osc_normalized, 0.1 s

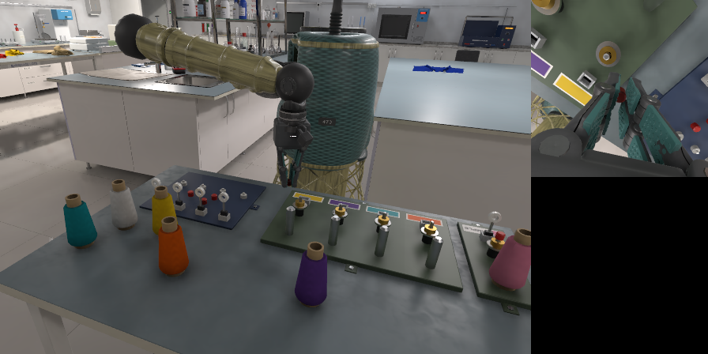R 611 -103 101, 0 0 -100, 23 -97 0, 11. Camera 1363 -63 455, -90 -12 -43, -14 99 3

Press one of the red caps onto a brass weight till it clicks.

[0.054, 0.065, 0.005, 0.000, 0.000, 0.000, 1.00]
